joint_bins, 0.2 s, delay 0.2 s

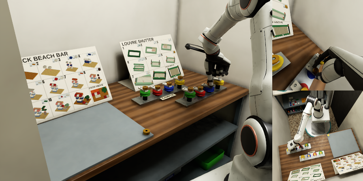R joints 27 22 98 -52 43 58, 614 -369 895, 0 0 -100, 37 -93 1, 1, tips 7 51 177, 36 83 178, 9 63 99, -14 59 88, -31 58 80. Torso joints 427. Base. Camera -155 471 1330, 81 -41 -41, -45 -89 -1

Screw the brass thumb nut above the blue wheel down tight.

128 128 128 128 128 128 0 131 128 127 125 128 128 128 128 128 128 128 128 128 128 128 128 128 128 128
